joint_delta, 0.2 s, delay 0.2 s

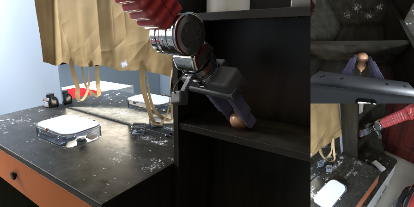R joints 13 31 102 0 3 0, 751 -164 135, 67 -15 -72, 22 97 0, 43. Camera 141 -451 348, 72 65 -26, 66 -75 -3

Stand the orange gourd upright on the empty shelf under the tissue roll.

R500501499500500500528
